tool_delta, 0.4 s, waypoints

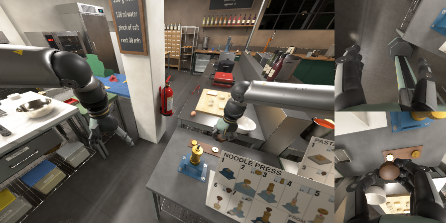R 303 486 420, 8 99 14, -88 0 47, 41, tips 0 -32 144, 23 18 146, 0 27 147, -23 15 145. L -221 371 292, 0 100 0, 100 0 -8, 126, tips 0 76 145, 23 -74 147, 0 -74 147, -23 -74 147. Base. Camera 716, 0 59 81, 100 0 0

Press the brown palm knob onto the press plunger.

R566563437500501500485t500521494i500491497m500482495r500496498 L500500500500500500500 B500500500
